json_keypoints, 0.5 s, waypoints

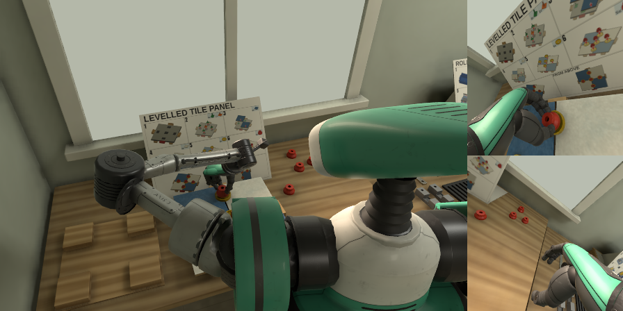R 440 -275 156, 0 1 -100, 99 10 0, 64, tips 15 7 124, 24 86 126, 7 87 125, -10 41 66, -22 39 59. L 477 251 92, 1 0 -100, -74 -68 -1, 22, tips 16 -27 124, 23 -63 125, 6 -64 125, -10 -43 56, -22 -42 51. Base. Camera -300 258 798, 80 -5 -60, -6 -100 0
{"right": {"points": [440.1, -276.3, 276.2, 398.5, -279.7, 156.1, 482.0, -271.1, 156.3], "thumb": [15.3, 7.4, 124.4], "index": [24.2, 86.2, 125.5], "middle": [6.6, 86.5, 125.4], "ring": [-10.1, 40.7, 65.8], "little": [-21.7, 39.1, 59.3]}, "left": {"points": [476.0, 251.1, 212.0, 461.6, 236.7, 91.9, 492.6, 265.3, 92.2], "thumb": [16.2, -26.6, 124.2], "index": [23.5, -63.4, 125.2], "middle": [6.0, -64.0, 125.1], "ring": [-10.3, -43.1, 55.9], "little": [-22.0, -41.8, 50.7]}, "base": [0.0, 0.0, 0.000]}

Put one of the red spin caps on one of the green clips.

{"right": {"points": [440.5, -276.1, 276.2, 398.3, -279.7, 156.1, 483.0, -271.0, 156.2], "thumb": [15.5, 7.6, 124.4], "index": [24.2, 86.4, 125.5], "middle": [6.6, 86.8, 125.4], "ring": [-10.1, 40.6, 65.3], "little": [-21.5, 39.2, 59.3]}, "left": {"points": [476.3, 250.6, 209.6, 463.4, 254.1, 89.6, 489.8, 247.2, 89.7], "thumb": [16.3, -42.1, 120.2], "index": [22.4, -56.4, 123.1], "middle": [5.9, -56.2, 122.2], "ring": [-10.8, -42.6, 56.3], "little": [-21.0, -40.0, 52.3]}, "base": [0.0, -0.2, 0.000]}
